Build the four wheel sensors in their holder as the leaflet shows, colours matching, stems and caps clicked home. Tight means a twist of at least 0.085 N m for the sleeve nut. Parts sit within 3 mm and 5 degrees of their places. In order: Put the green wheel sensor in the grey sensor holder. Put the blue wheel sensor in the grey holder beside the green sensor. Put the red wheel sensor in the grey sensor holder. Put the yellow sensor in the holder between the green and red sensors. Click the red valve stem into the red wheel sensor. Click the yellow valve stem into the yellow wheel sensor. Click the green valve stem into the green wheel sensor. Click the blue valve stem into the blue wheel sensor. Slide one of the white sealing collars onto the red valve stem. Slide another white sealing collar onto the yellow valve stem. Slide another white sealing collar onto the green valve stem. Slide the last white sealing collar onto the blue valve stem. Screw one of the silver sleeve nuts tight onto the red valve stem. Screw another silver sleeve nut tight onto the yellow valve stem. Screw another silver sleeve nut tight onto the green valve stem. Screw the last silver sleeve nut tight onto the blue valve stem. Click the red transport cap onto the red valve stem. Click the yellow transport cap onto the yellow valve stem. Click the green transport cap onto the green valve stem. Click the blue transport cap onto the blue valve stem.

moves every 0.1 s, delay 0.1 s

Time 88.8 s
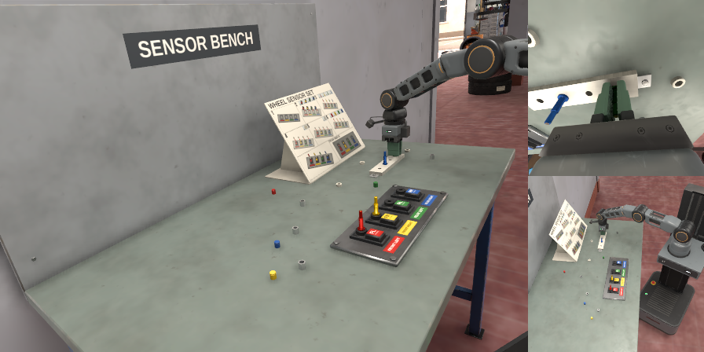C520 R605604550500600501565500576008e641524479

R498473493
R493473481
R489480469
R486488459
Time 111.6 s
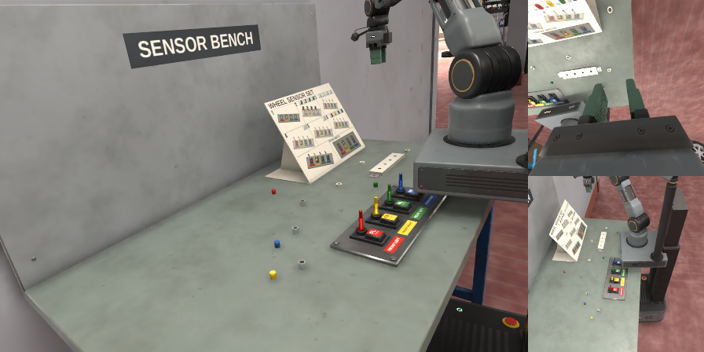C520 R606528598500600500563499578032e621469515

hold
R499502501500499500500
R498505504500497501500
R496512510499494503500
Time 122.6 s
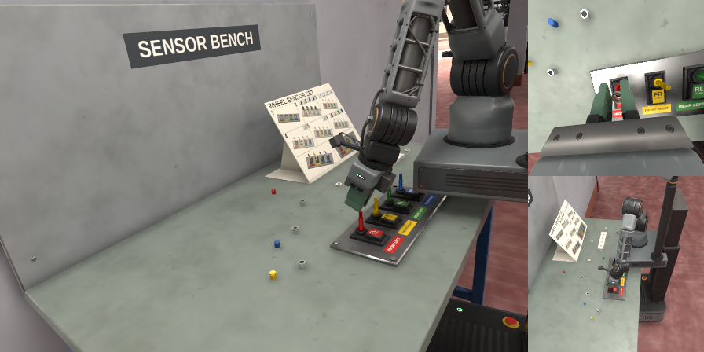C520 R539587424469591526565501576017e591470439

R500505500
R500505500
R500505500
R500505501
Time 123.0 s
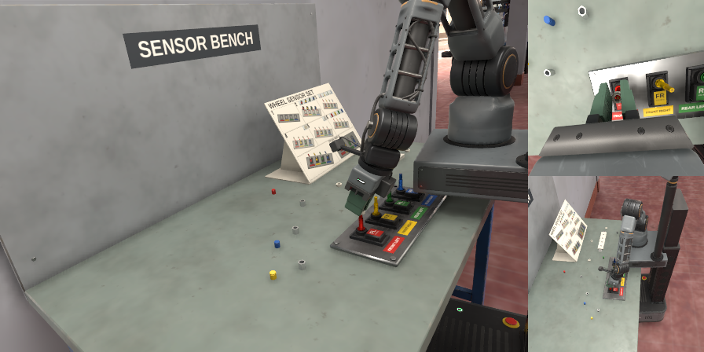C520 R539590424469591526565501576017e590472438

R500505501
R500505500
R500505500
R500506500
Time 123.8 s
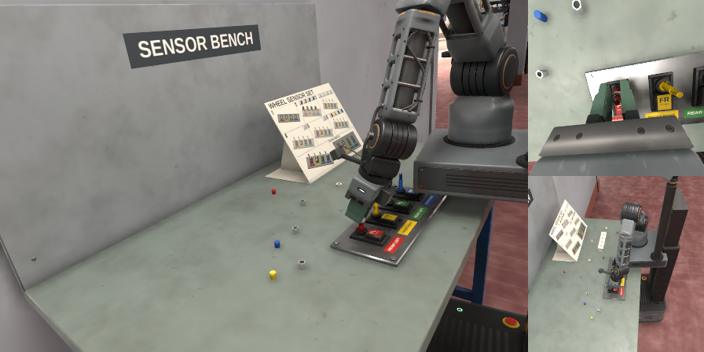C520 R539595424469591526565501576017e587475436

R500505500
R500505500
R500505500
R500505500
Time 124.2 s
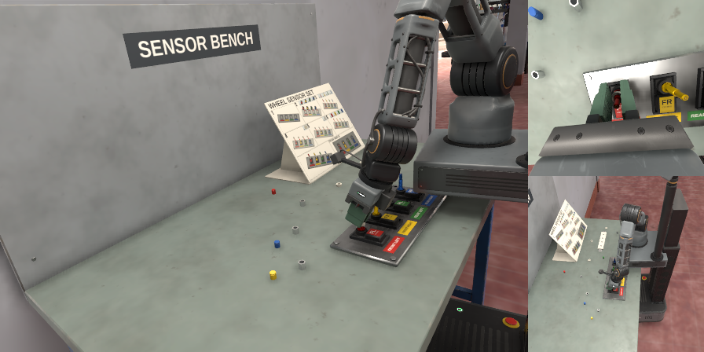C520 R539597424469591526565501576017e586476435

R500505500
R500506500
R500505500
R500500500
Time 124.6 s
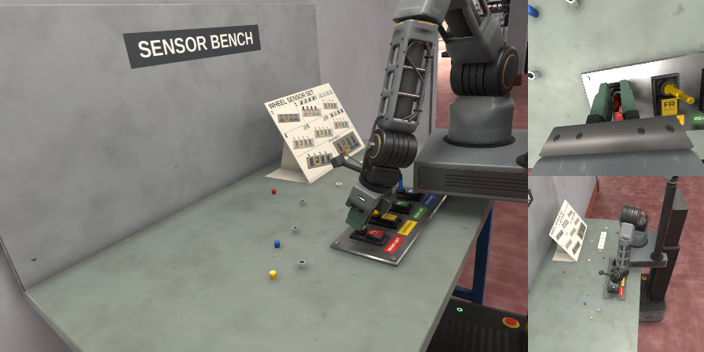C520 R539599424469591526565501576017e585478434

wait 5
R500500500500500500510
hold
hold
hold
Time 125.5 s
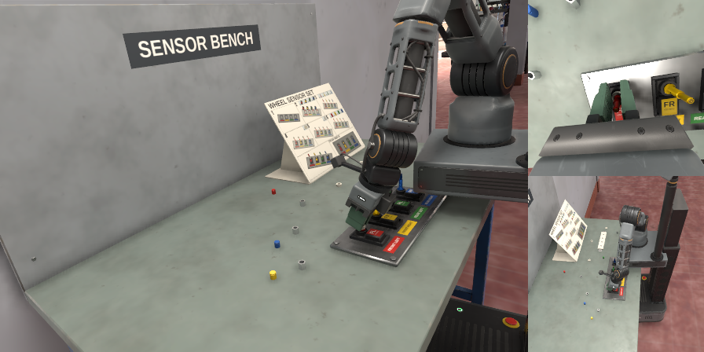C520 R539599424469591526565501576017e585477434

hold
hold
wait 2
R500497500
R500491500500500500505
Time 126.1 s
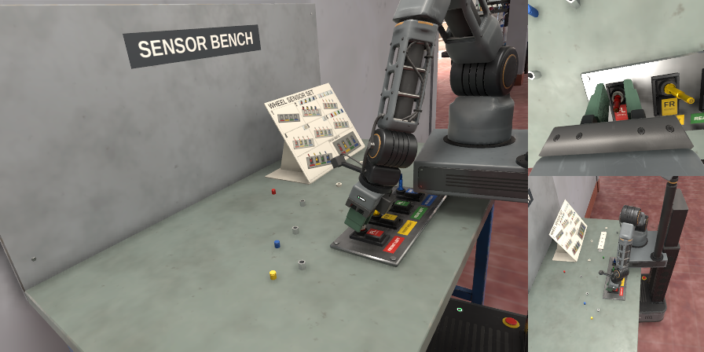C520 R539599424469591526565501576027e585478434

R499478501
R498467503
R494467511499501500500
R489475520498502499500
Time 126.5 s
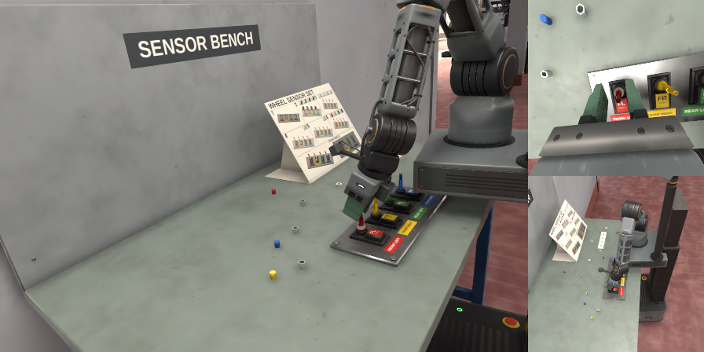C520 R539590425468591526565501576032e589472438

R482490532498504499500
R476502541498505499500
R473507545497505499500
R474508546496505499500
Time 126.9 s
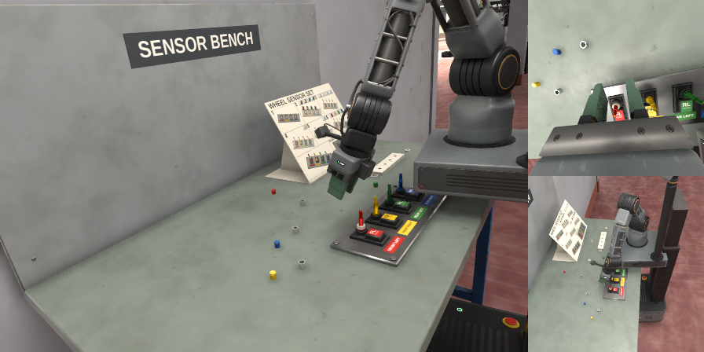C520 R533584436470592525568502573032e589468448

R478508546497505499500
R484507546497506499500
R498505546496506499500
R511502547496506499500
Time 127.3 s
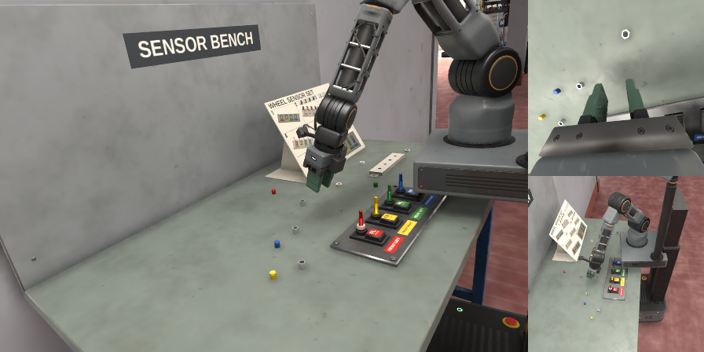C520 R523588459474594521575505566032e582470459

R521500547497507499500
R525500547497507499500
R527500547496507498500
R527500547496507498500
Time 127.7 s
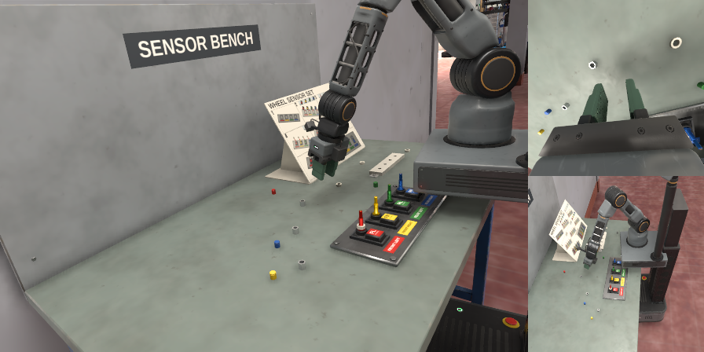C520 R531588480478596518581508558032e585467470

R527500547497507498500
R527500547497507498500
R527500547497507498500
R527499547497507497500
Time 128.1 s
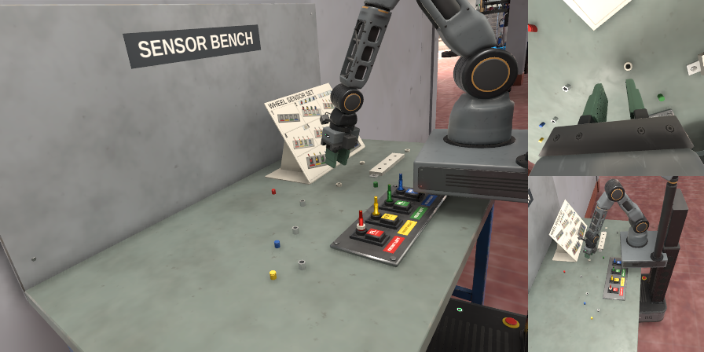C520 R544589501482597514587509549032e590465482

R527499547497507497500
R528500546497507498500
R533500541497507498500
R538500537497507497500
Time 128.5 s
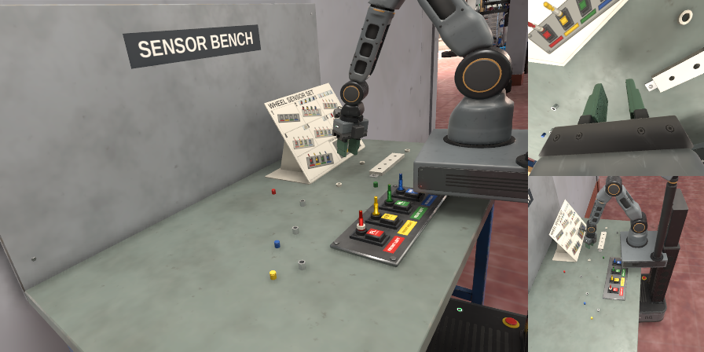C520 R557588522486598511592509539032e597465493

R542500534498506497500
R544500532498506497500
R545500531497506497500
R544501531497506497500
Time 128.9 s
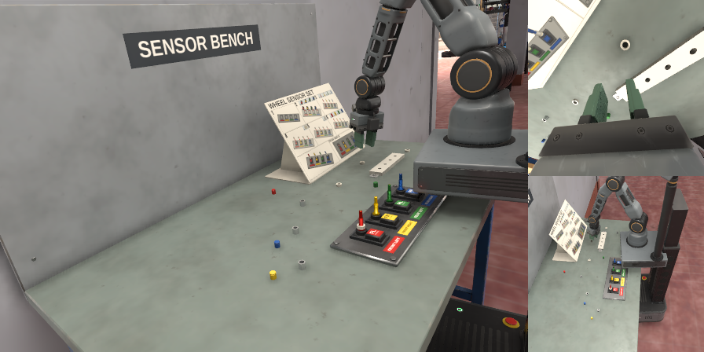C520 R576588537491599508595507529032e605464501

R545501531498506497500
R545500531498506497500
R545500532498506497500
R544501532498506497500
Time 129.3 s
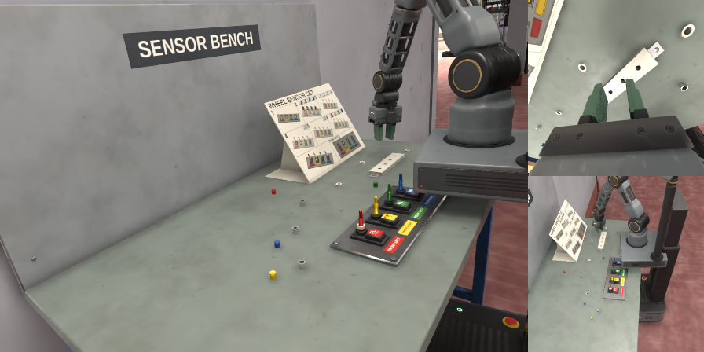C520 R594589548494600505598505521032e615465508

R543502531498506497500
R540504529498506497500
R529511521499505497500
R518518513
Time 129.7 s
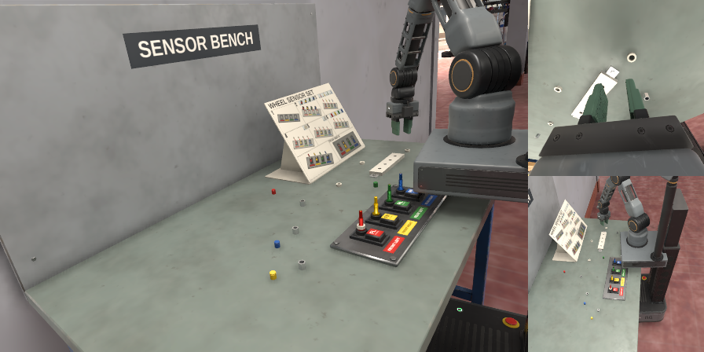C520 R617589562498600501599502511032e624469515

R509522507500501499500
R503523503
R500516501500500499500
R499508500
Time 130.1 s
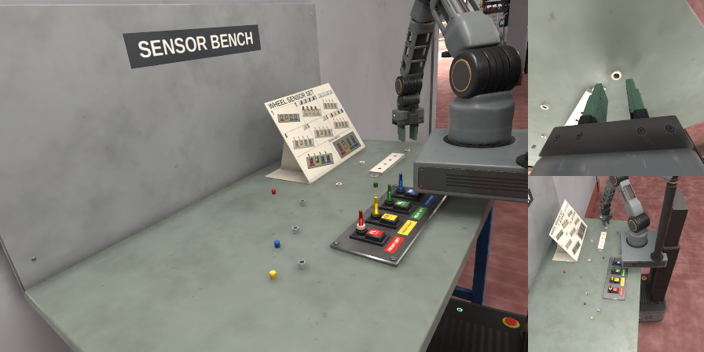C520 R622598566499600501600501508032e626475523

R499503500
hold
R500500500
hold
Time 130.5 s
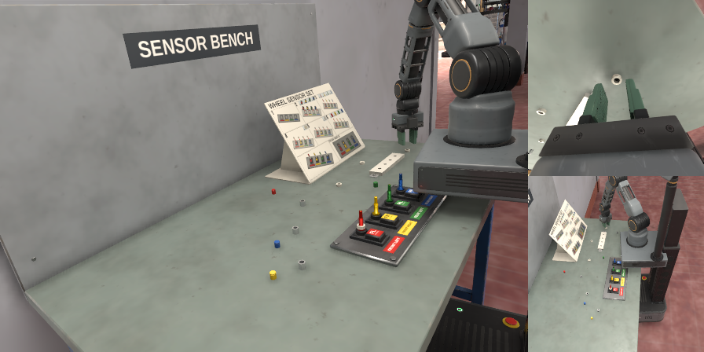C520 R622601566500600501600500508032e625477525

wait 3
R500503500
R500507500
R501513501
R501517501
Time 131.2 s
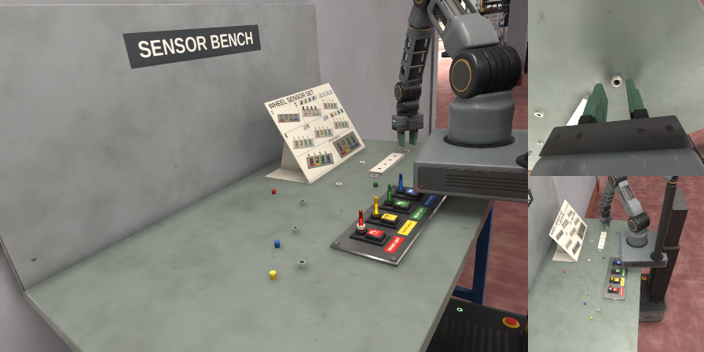C520 R622603566500600501600500508032e625478526

R501515500
R500509500
R500503500
R500501500
